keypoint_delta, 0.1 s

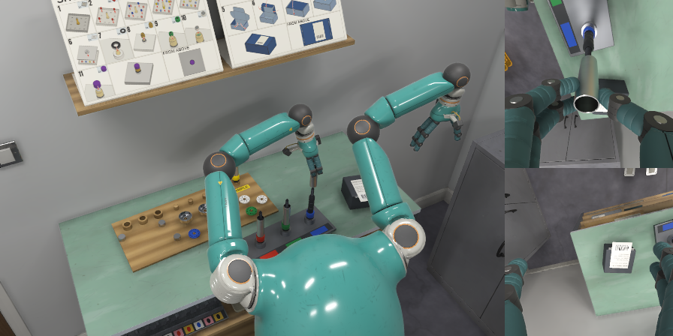R 568 970 1204, 0 100 0, -96 0 -26, 126, tips 0 -75 146, 12 74 147, -12 74 147. L 197 1103 1224, 25 97 5, -21 0 98, 16, tips 0 17 145, 12 -17 146, -12 -15 146. Base. Camera 1376, -1 67 74, 100 1 0

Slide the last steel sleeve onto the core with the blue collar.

R500500500 L501507501501500483495500512t500490496i500508497m500508497 B500500500
